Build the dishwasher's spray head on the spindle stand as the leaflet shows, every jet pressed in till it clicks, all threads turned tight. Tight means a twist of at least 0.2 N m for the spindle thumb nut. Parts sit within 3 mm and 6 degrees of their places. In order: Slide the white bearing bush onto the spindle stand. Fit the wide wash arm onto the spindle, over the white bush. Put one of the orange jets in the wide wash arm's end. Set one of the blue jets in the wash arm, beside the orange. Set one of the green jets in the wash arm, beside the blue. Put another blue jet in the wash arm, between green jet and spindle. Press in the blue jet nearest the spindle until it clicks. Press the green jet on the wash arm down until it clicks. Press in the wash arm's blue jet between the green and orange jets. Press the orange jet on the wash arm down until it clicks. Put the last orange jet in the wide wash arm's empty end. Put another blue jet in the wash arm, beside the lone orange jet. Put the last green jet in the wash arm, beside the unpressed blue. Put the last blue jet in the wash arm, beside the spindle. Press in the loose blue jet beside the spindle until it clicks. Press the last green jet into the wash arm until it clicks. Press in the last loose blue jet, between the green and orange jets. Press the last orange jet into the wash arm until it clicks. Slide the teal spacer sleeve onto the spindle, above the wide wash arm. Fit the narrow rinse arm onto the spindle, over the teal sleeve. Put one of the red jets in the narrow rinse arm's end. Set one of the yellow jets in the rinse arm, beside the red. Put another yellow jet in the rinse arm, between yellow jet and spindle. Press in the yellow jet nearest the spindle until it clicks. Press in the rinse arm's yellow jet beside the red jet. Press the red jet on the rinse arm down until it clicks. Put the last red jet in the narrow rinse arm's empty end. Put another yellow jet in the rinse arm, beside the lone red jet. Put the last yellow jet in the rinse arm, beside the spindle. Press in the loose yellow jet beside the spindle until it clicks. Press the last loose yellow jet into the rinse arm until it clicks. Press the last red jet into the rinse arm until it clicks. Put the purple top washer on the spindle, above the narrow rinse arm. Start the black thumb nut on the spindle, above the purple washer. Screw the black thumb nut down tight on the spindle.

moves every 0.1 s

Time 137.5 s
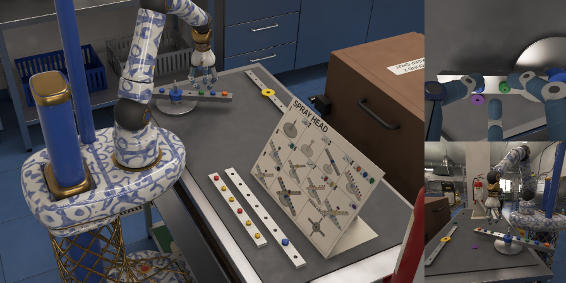C538 R493768681502600498419503559032t500476647i521512647m480512646e458659625

R517493450500503500500
R518495450500504500500
R519496449499505501500
R518498449499505501500
R518499450499505500500
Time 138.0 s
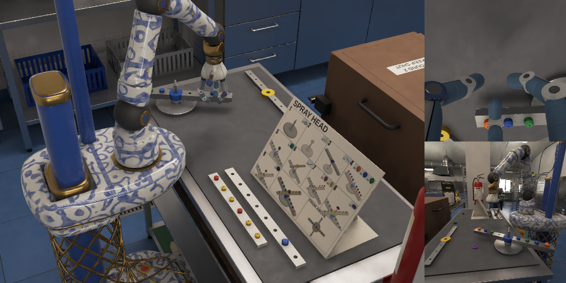C538 R502766653501600498424502565032t500476647i521512647m480512646e458653609

R518499449499506500500
R518500450500506500500
R518501450500506500500
R518502450499507500500
R518503450499507500500
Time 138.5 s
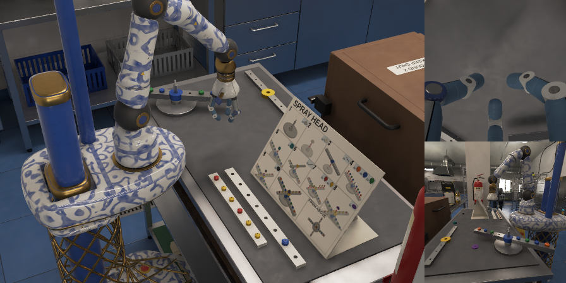C538 R512766626500600499433501574032t500476647i521512647m480512646e457650599

R518503450499507500500
R518503450499507499500
R518504450500508499500
R518505450500508500500e511502497
R518505450499508500500
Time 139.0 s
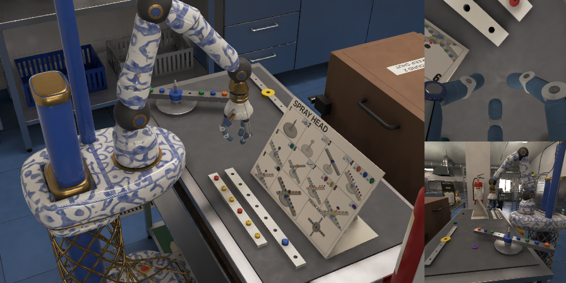C538 R522768599500600500443500582032t500476647i521512647m480512646e460650594

R518506450499507500500
R518506450499507500500
R518507450499508500500
R517507451499508499500
R518507450500507499500
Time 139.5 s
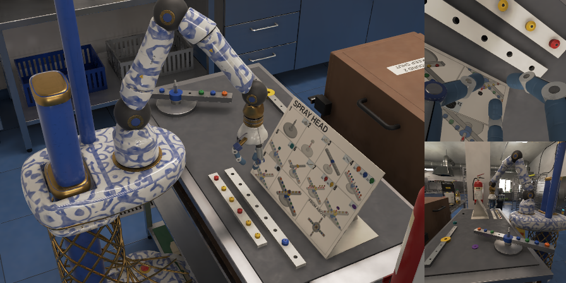C538 R531772572500600500456500590032t500476647i521512647m480512646e472654591

R518507450500507500500
R518508449499507500500
R517508451499507499500e527515487
R517509450500507499500
R518509450500506499500
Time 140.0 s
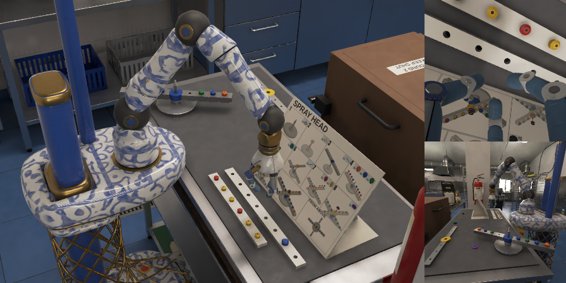C538 R540777545499600500467499595032t500476647i521512647m480512646e487661583

R517509450499505500500
R517509450499505499500
R517510451499505499500
R516510452500504499500
R515509458e517525477
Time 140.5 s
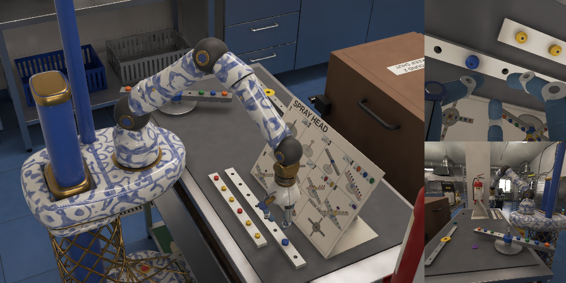C538 R549782519499600501475499597032t500476647i521512647m480512646e499674568

R512508466499501499500
R507505480
hold
hold
hold
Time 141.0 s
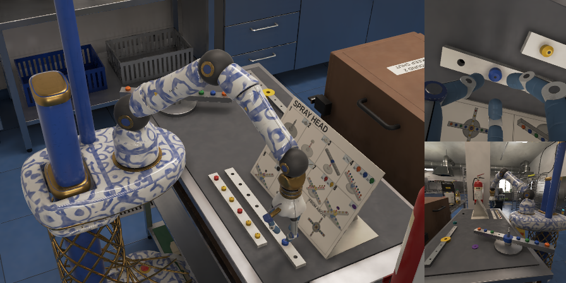C538 R552784512500600500476500597032t500476647i521512647m480512646e503680563

R501508501500500500500
R500516502
R500517501
R500513501
R500511500
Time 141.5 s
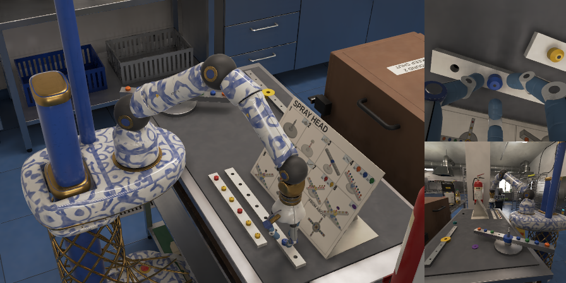C538 R552791512500600500476500597032t500476647i521512647m480512646e505683562

R500510500
hold
hold
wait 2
R500500500t500503500i497498500m502499500
Rt500506500i495497500m504498500
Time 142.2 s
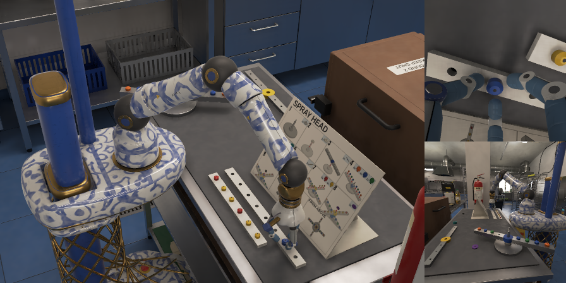C538 R552793512500600500476500597031t500477647i520512647m480512646e505684561

hold
Rt500506500i495497500m504498500
Rt500506500i495497500m504498500
Rt500506500i495497500m504498500
Rt500500499i499499499m504497500
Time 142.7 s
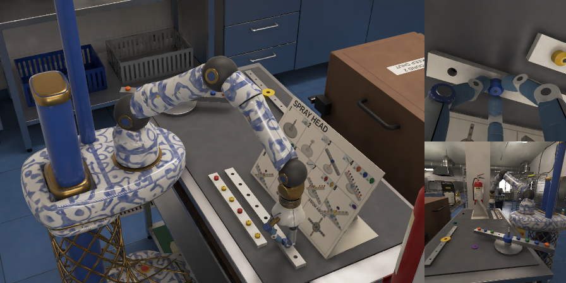C538 R552793512500600500476500597018t500484648i515509648m485509647e505684561

Rt500504498i495497497m503498498
Rt500508496i491494495m507495496
Rt500507497i493496496m505497496
Ri493496497
R500496501m505497498
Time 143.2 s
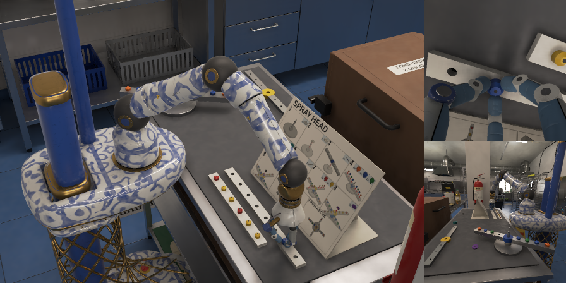C538 R552793512500600500476500597016t500485647i514508647m485509646e505684561

R500491501i494496497m505497498
R500485500
R499481500
R499478500
R500477500
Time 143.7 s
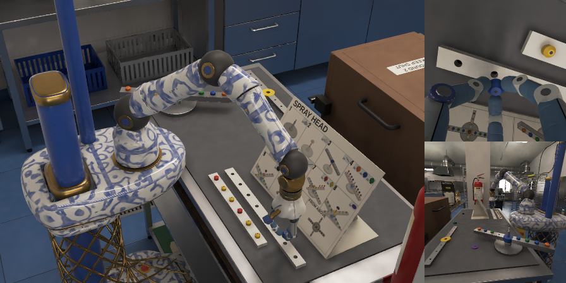C538 R552785512500600500476500597016t500485647i514509647m485509646e502680563

R500485500
hold
hold
hold
R493496518
R485492538500499500500
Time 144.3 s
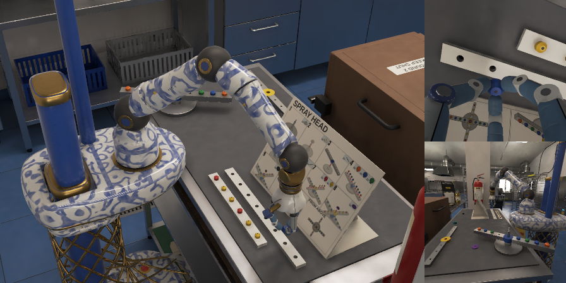C538 R551781515500600500476500597016t500485647i514509647m485509646e500676565

R480489548i494494497m506497497e481472531
R479489550500498500500i493494496m507497497e479474531
R480491550501497501500i492494496e477476527
R479492550501496501500t500507497i491494495m508496496e475479524
R479492550501496501500
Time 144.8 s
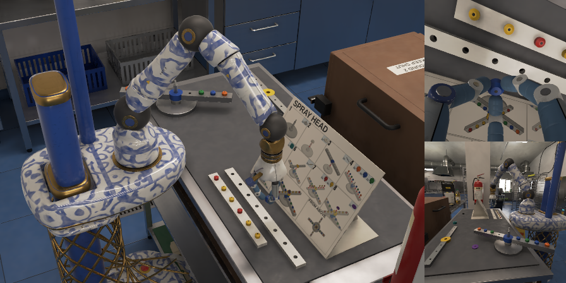C538 R540775541501600500471501596016t500485647i514508647m486509646e488662580

R480492550501495501500
R479492551501494501500
R479493550501494501500
R479494551501494501500
R480495551501494501500
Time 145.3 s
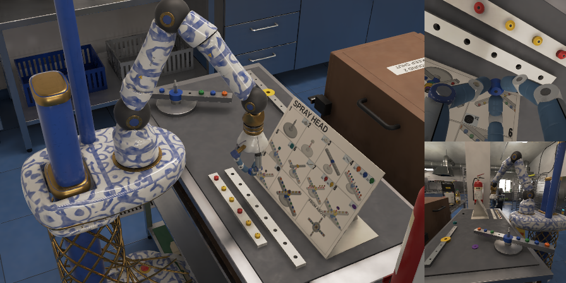C538 R529771568500600500462500592016t500485647i514508647m486509646e472653589

R480495550501493501500
R479495550501493501500
R479495550501493501500
R479496551502492501500
R480497550502492501500
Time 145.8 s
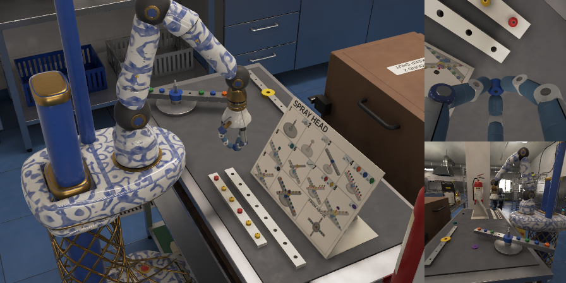C538 R517769596500600501450499586016t500485647i514508647m486509646e459649591

R480497549501492500500
R480497550501492500500
R479498550502492501500
R480499551502492501500
R480499551502492500500
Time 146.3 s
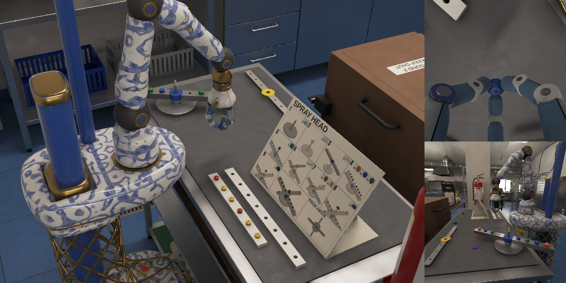C538 R506768622499600502437498578016t500485647i514508647m486509646e454649595

R479499552501492500500
R479500551501493501500
R480501551502493501500
R480501550502493500500e501504522
R480502550502493500500e501506524
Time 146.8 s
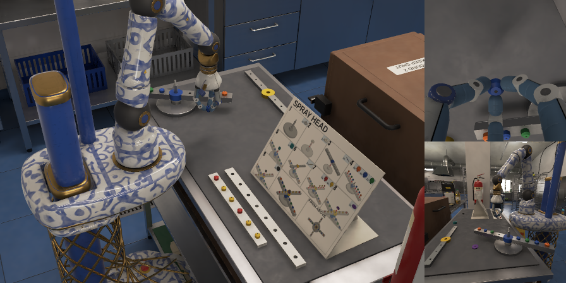C538 R495768649499600503427497569016t500485647i514508647m486509646e454650604

R479503552502493500500
R480504551501494500500
R479504551501495500500
R480506550501496501500
R481507548502497501500
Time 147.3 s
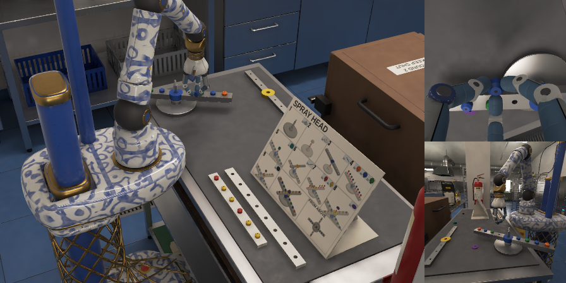C538 R484770677499600503420497561016t500485647i514508647m486509646e456656619

R483507543502498500500
R486505535
R492503521
hold
hold
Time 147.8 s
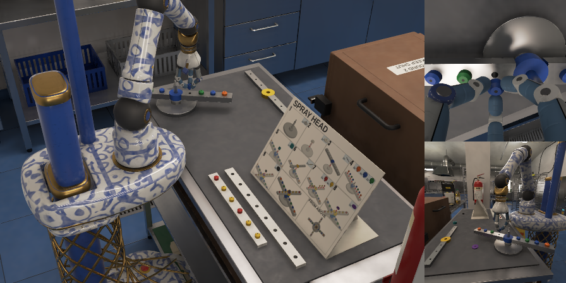C538 R478773692499600504419496559016t500485647i514508647m486509646e456661628

hold
R501504500
R501508500
R501508500
R500507500
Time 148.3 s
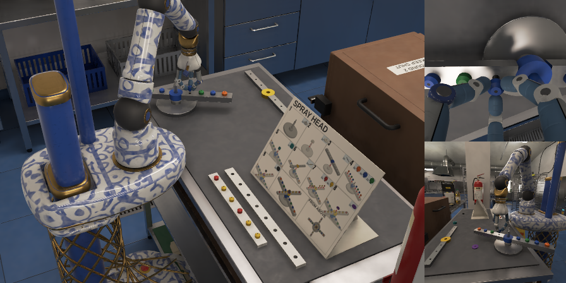C538 R478775692499600505419496559016t500485647i514508647m486509646e457661629

R500507500
R500506500
R500505500
R500505500
hold
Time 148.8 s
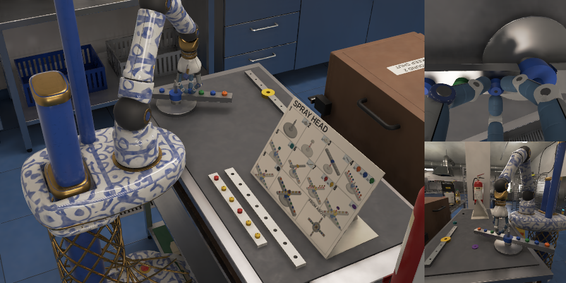C538 R478779692499600505419496559016t500485647i514508647m486509646e457663631

R500501500
Rm507495496
hold
Rt500505498i493495497m505496498
Rt500502499i498498499m502499499
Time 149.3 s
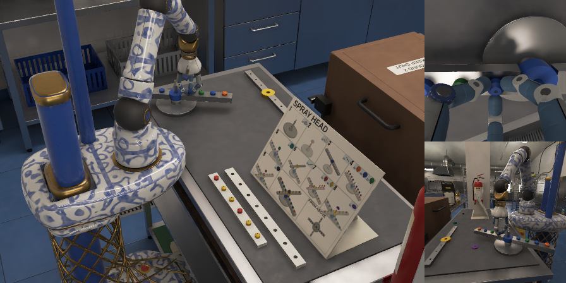C538 R478779692499600505419496559015t500485647i514508647m486508646e457663631

Rt500499500i501500500m500501500
Rt500498500i502501500m498502500
Rt500498500i502501500m498502500
Rt500497500i502501500m497502500
Rt500494500i505503500m495503500
